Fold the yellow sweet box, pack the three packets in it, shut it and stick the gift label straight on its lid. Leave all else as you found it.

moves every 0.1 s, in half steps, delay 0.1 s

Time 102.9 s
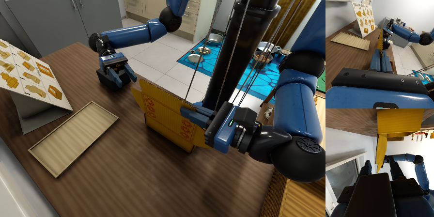C551 R468597357558521422578512561052e509568425 L513576311425521563561482577006e600566341

R444492411513502490500
R485494425509500495500
R529498449
R554500466
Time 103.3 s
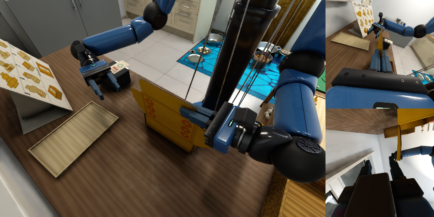C551 R460595339558520421580499560052e497563416 L513576310425521563561482577006e600566340

R559498477
R553500502500494502500
R544502524500486500500
R542502526498480500500
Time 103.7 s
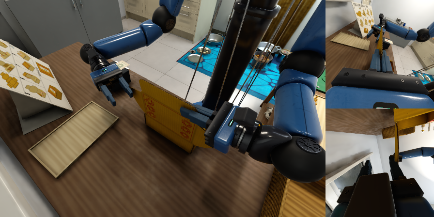C551 R471595337560521423579500562052e505566418 L513576311426521564561482577006e600566340

R547500515500476500500
R555500500500476500500 L500506500502498500500
R557502487500478500500
R551502478500482500500
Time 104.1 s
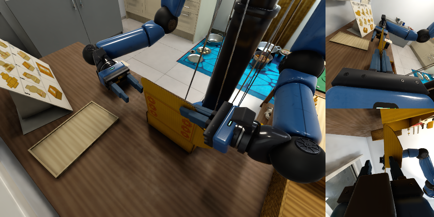C551 R480595340571521433569500573052e506566418 L513576311426521564562482577006e600566340

R542502469500488500500
R533502463
R524502458
R514500457500500502500
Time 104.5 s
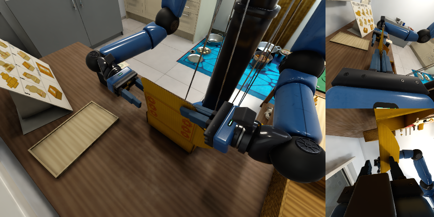C551 R489595334577520440561500579052e507566415 L513576311426521564562482577006e600566340

R508500458500500502460
R517500467500494500460 L500506502
R532500481500490500460
R531498493
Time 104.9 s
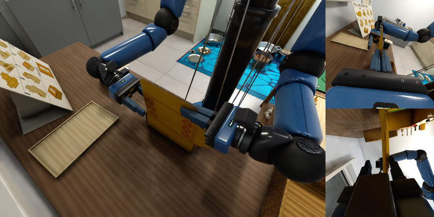C551 R493595326579521443558500581052e506565410 L514576311425520564561482577006e600566341

R523500503500498500500
R511500504500500500463
hold
hold
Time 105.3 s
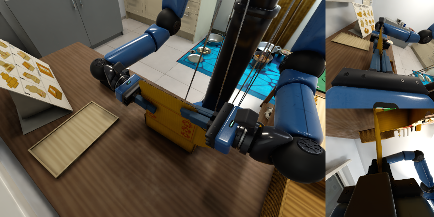C551 R498595326581521445557500582015e508566411 L514576310425520563560482578006e600566341

hold
hold
hold
R497500494496502501500
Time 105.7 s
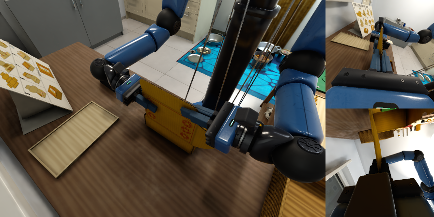C551 R498595327581521446556498583012e508565411 L514576311425520563561482577006e600566341

hold
hold
R497502494 L498504502502500498540
R497504496 L504502497502498498540
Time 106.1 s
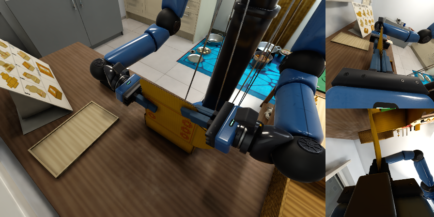C551 R498595327581521446556498583011e508565411 L514576311425520563561482577006e600566341

R500506498 L533502475500484500540
R502506502 L562504444498470500540
R505506505 L564506426491468505527
R505508507498498500500 L547512420481476511500
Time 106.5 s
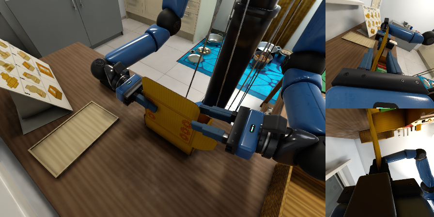C551 R498595327581521445557500582011e509566412 L524576301415521548546485587052e607568345

L524534430479486509500
L506558448483492507500
R500508500 L503580477488496504500
L507588507496500503500
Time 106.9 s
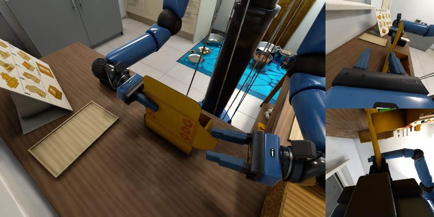C551 R498595327581521445556500583011e509566412 L528585290411521539540499592051e607568342

L517558532500508500500
L523520547500516498500
L516504550500520498500
L502502552500522500500
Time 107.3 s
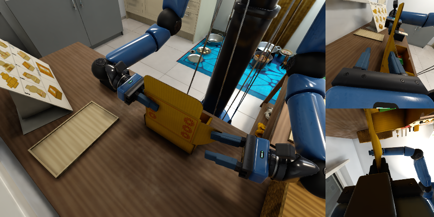C551 R499595328582521447554500584011e509566411 L532595298414521547548500588051e608568344

L489502550500524500500
L480500545500524500500
L475500538500516498500
R500508500498504502500 L476500532498506500500
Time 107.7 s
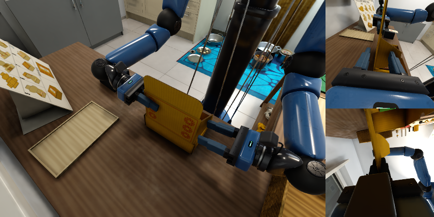C551 R499595328582521447554500584011e508566411 L529595307422521559560500580051e607568344

R508508513484504513500 L495504531484502513500
R518508526467504525500 L513508532467500525500
R525514533456504533500 L523512535458500532500
R528518536453504535500 L526516537455500535500
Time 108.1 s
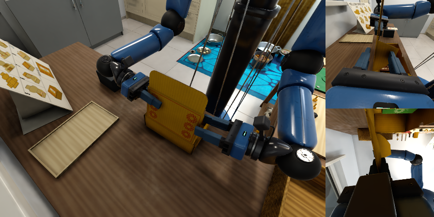C551 R502596333578522442553526581011e516569418 L530597315419520556559526576051e610570353

R527524534453502535500 L525522535453500537500
R527526532453502535500 L523528531453500537500
R525530529454502533500 L520532527455500535500
R520530525458500531500 L516532524460500530500
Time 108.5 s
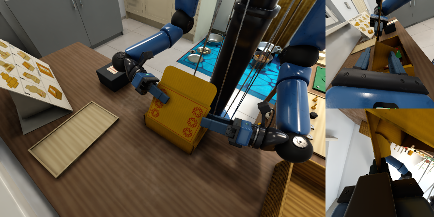C551 R507600339573520434543561567011e524571426 L535602321415517550548561563051e614571362

R512520514472500518500 L508520513475500520500
L503506504
hold
hold
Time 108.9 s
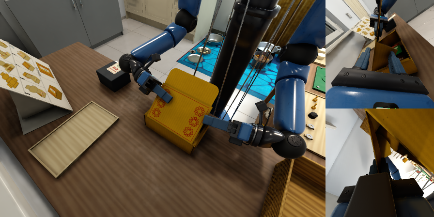C551 R509604342570518431535575556011e528571430 L537606323413514547540575552051e616571365

L528484482498500498500
L554466468488502498460
L544450483462508491460
L521438507439514483460
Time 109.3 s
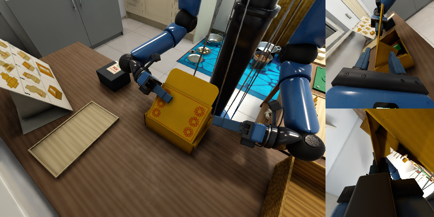C551 R509604342570518431535575556011e528571430 L544601319414519547542578545051e616571366

L507428523426516481460
L498426531426518481465
L485436537426518481500
L472452541427516483500
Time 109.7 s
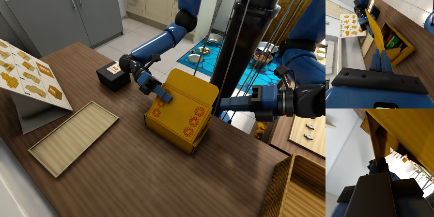C551 R509604342571518431535575556011e528571430 L545586324425556537558582494000e619571374

L462474546435514485500
L457492549441514486500
L451504552450512489500
L445518563462508491500
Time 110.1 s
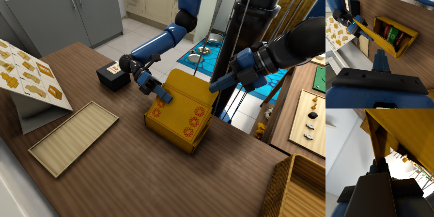C551 R509604342571518431535575556011e528571430 L535581336437577509563558448000e629570375

L453532568477506495500
L488544556
L514554538500500500500
L517562522
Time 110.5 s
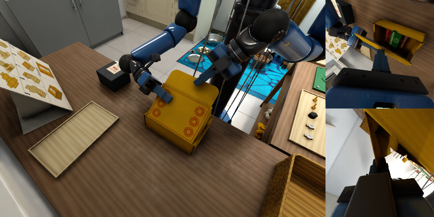C551 R510604342571518432534575556011e528571430 L530588347438579502563550441000e635569373

L510564511502500498500
R498498498498504500500 L502560502
R498500498496504501500 L497556494
R500500500494502501500 L494550489
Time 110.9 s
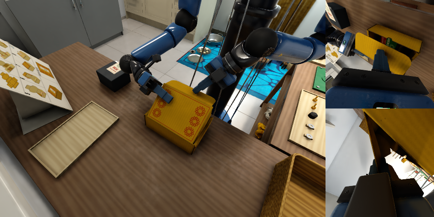C551 R510605342571518432533577555011e528571430 L531599349438579501563550440000e641567374

R500502502494502503500 L491548483
R502502502492502503500 L487546480
R505504503489500506500 L487538480
R505508507487498506500 L492530487
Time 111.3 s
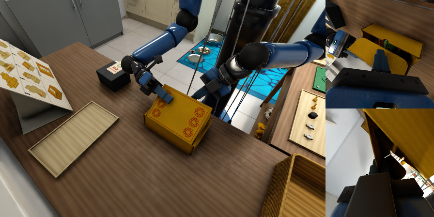C551 R510606343569517430530581550011e529571431 L528608345438579502563550440000e639568375

R507512509485498508500 L497524494
R510516511481498511500 L502520502
R510516511482498513500 L507520509
R507516509483498511500 L510516513
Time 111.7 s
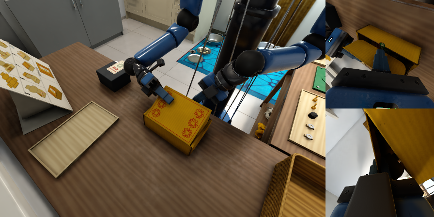C551 R511608344567514427524589540011e531571431 L528613345439579502563550441000e638568374

R507514507487498508500 L512490514
L513432516
R505500503498496500517 L500410500495498491500
R502496502 L469458458481494464500
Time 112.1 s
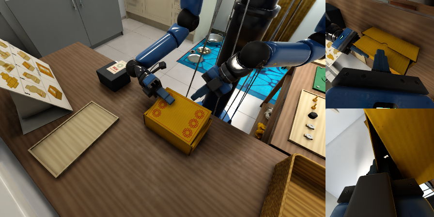C551 R512610345567513427518592534011e531571432 L531602348441581500564547440000e640568373

R500494500 L452504434473490453500
L468520460483492470500
R489498506 L493520491
R469496525 L506514501
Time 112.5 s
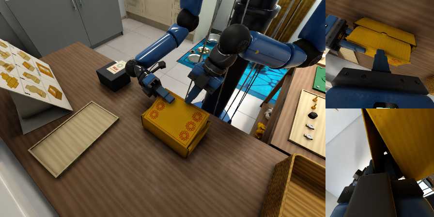C551 R511610345568513428519592533028e531571432 L524604340460591487575524439000e623571367

R451496540 L506506501
R444498543
R439498541 L502512502
R439500539 L505528507
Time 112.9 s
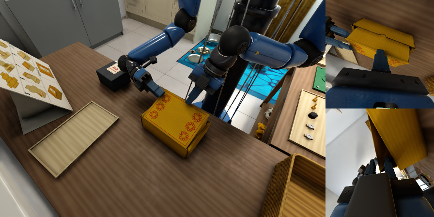C551 R501609353568512427519593533028e527571430 L525604340460590487575525439000e623571367

R443494537500508500500 L508540511
R444476533500530500500 L510544511
R451470522498534512518 L507542509
R466482503498504543500 L507542507
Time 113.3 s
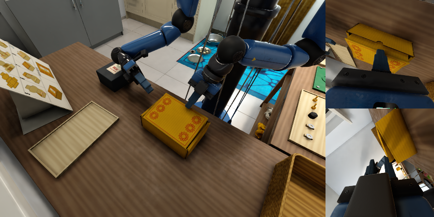C551 R488606361557513419522593530028e525571430 L526613342460591487575524439000e626570368

R476498489500476569500 L503536504
R475504483500464579500 L500524500
R475506483500462579500 L498514498
R473506484502462579500
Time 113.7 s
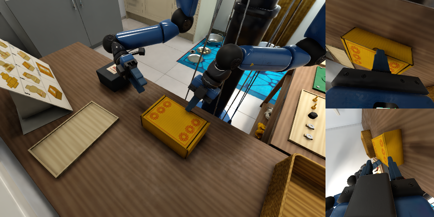C551 R482605359556541428469591527046e524571429 L527618343459590487575525439000e628570368

R471504484502464579500 L500502500
R469504484501464577500 L500472500
R467502485500464579500 L508452483498506498500
R467498483500464579500 L528458443488524504500
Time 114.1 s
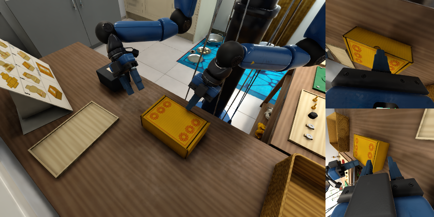C551 R476607355540571443418556511046e522571427 L527614343460591487575524438000e628570368

R467498485502464579500 L550476412479538507500
R467496483502464579500 L560484400477542508500
R467494481500462579500 L560484398477542506500
R465494481499462577500 L555484397475542506500
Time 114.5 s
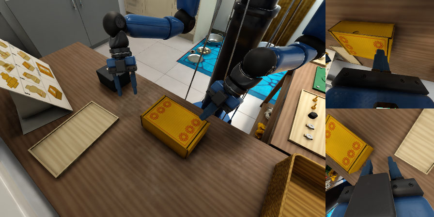C551 R468606351502586450402491481046e528571429 L539608321451586487550515415000e631569376

R463494479499464577500 L556486399475542506500
R465490479500464579500 L556486399475542506500
R466488479500464579500 L556486399475542506500
R468486476500464579500 L558484398477544506500
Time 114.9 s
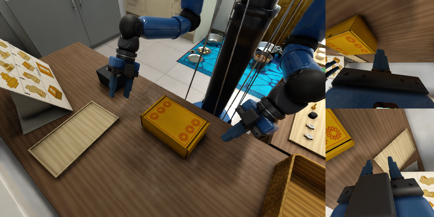C551 R460604347471579446427445459046e533571433 L550606302444582488524502403000e624570378

R475488480500470567500 L550486414481536505500
R486494490499484536500 L527492453488518504500
R496500499 L506498489496506501500
hold
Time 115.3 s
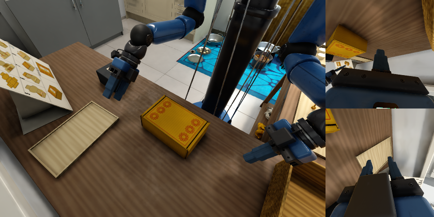C551 R456602343453564439462423449046e537571438 L558604288439578491503491400000e617571369

hold
L500500500
hold
B493500500
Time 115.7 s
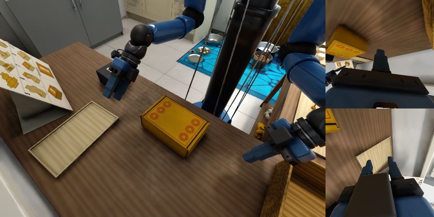C551 R456602344453564439461423449046e537571438 L558604288439579491503491400000e617571368

B479500500
B463501500
B453501500
B450501500
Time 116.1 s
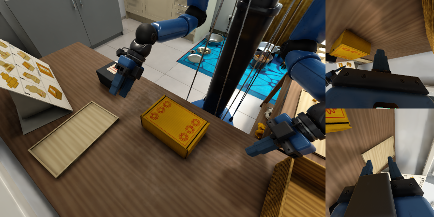C551 R462603351453565440460424449046e542571445 L564605295439579491503491400000e622571375

B455500500
B468500499
B486500499
hold
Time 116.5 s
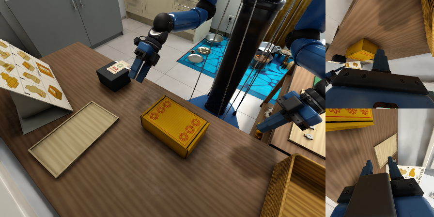C551 R475601368453563439461423450046e555571461 L577603312438578490503490401000e635571391

hold
hold
hold
hold
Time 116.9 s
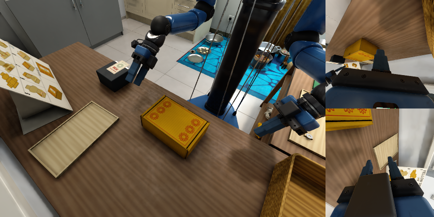C551 R473603364453565440461424449046e554571460 L574604308439579491503491400000e634571390

hold
hold
hold
hold
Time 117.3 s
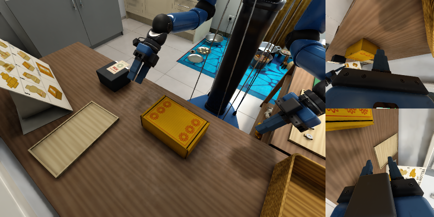C551 R474602366453564439461423449046e555571460 L576603310439579491503491400000e635571390

R483500551507502493500
R469498606516504487500
R466496626518504485500
R466498624518504485500
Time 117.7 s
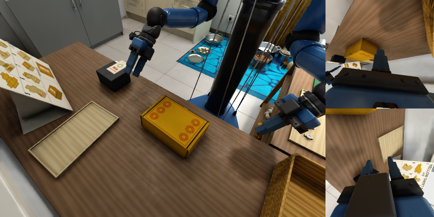C551 R468602383457573446454431444046e558570460 L575604310439579491503491400000e634571390

R462500623520504485500
R461500619520504485500
R463502617520504485500
R466510608518504485500
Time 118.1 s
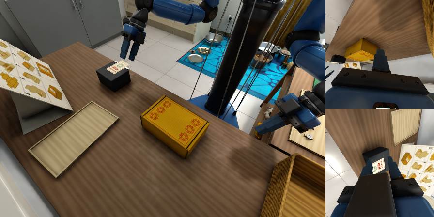C551 R461602406464583457447444437046e557571457 L575604310439579491503491400000e634571390

R471538577512504488500
R474560544509502493500
R485546519
R495516505
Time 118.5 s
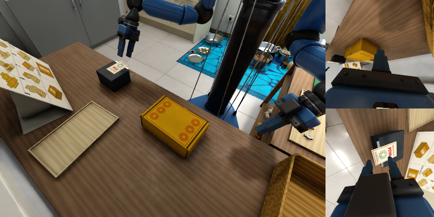C551 R455611421470588464442453434046e551571454 L575604310439579491503491400000e634571390

hold
hold
hold
hold
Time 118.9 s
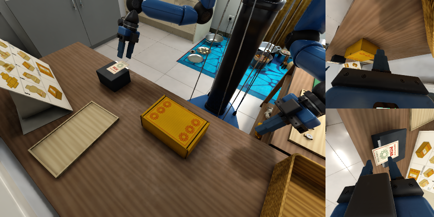C551 R455611421469588465442453434046e551571454 L575604310439579491503491400000e634571390

hold
R500500502
hold
hold
R500498500
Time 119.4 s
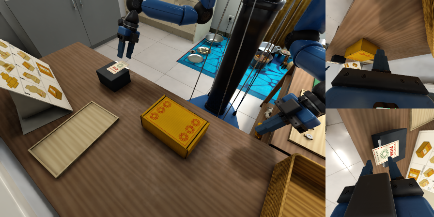C551 R455611421469588465442453434046e551571454 L575604310439579491503491400000e634571390

hold
R497508496
R492524489
R490534485
R489538483
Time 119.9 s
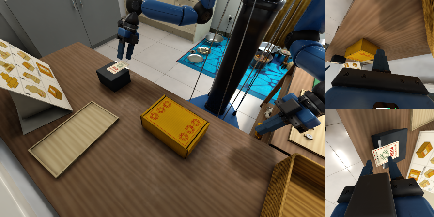C551 R454615419469588465442453434046e550571454 L575604310439579491503491400000e634571390

R487528484
R485508482
R490488485
R497474494
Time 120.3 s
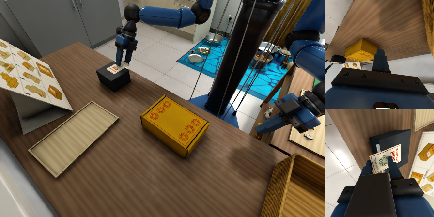C551 R451619416469588465442453434046e548571454 L575604310439579491503491400000e634571390

R500472500500500500460
R500486502500500500460
R500496502500500500460
hold
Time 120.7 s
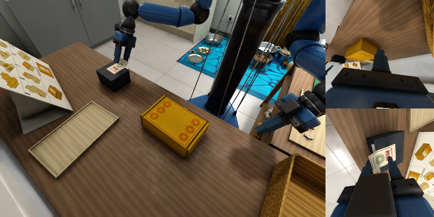C551 R451615416469588465442453433046e547571453 L575604310439579491503491400000e634571390

R500500500500500500465
hold
hold
hold
